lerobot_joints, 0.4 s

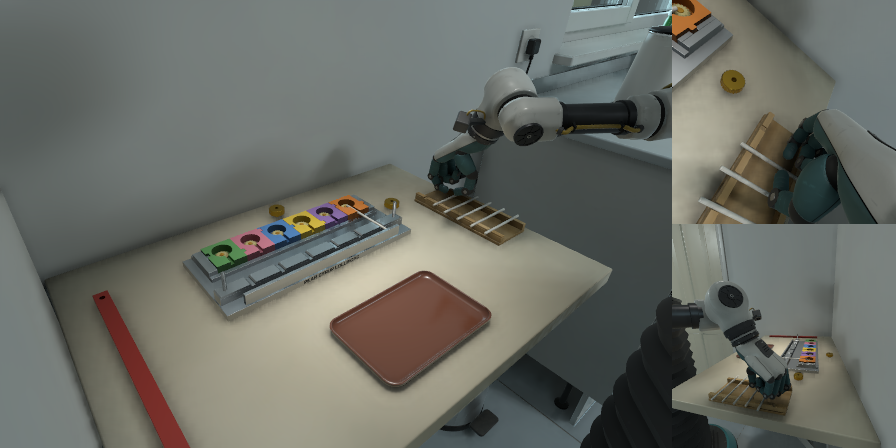R joints -13 40 105 17 -74 59, 347 -456 22, -14 14 -98, 69 -70 -20, 6, tips 18 32 106, 18 62 108, 6 44 74, -10 40 66, -21 39 59. Torso joints 426. Base. Camera 508 326 425, 8 -84 -53, -99 -10 2
{"j1.pos": -13.3, "j2.pos": 39.8, "j3.pos": 105.3, "j4.pos": 16.6, "j5.pos": -74.3, "j6.pos": 58.6, "grip.pos": 6, "thumb_x.pos": 17.7, "thumb_y.pos": 32.3, "thumb_z.pos": 106.2, "index_x.pos": 18.1, "index_y.pos": 62.2, "index_z.pos": 107.7, "middle_x.pos": 6.5, "middle_y.pos": 43.5, "middle_z.pos": 73.7, "ring_x.pos": -9.8, "ring_y.pos": 40.4, "ring_z.pos": 65.7, "little_x.pos": -21.5, "little_y.pos": 39.3, "little_z.pos": 59.3, "t1.pos": 425.8, "forward.pos": 0.0, "left.pos": 0.0, "turn_left.pos": 0.0}

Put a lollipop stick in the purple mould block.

{"j1.pos": -12.6, "j2.pos": 38.1, "j3.pos": 103.1, "j4.pos": 15.4, "j5.pos": -73.0, "j6.pos": 57.3, "grip.pos": 0, "thumb_x.pos": 17.7, "thumb_y.pos": 36.4, "thumb_z.pos": 106.2, "index_x.pos": 18.7, "index_y.pos": 53.5, "index_z.pos": 107.7, "middle_x.pos": 6.4, "middle_y.pos": 43.6, "middle_z.pos": 73.9, "ring_x.pos": -9.9, "ring_y.pos": 40.3, "ring_z.pos": 65.7, "little_x.pos": -21.2, "little_y.pos": 39.2, "little_z.pos": 58.9, "t1.pos": 425.8, "forward.pos": 0.1, "left.pos": 0.0, "turn_left.pos": 0.0}
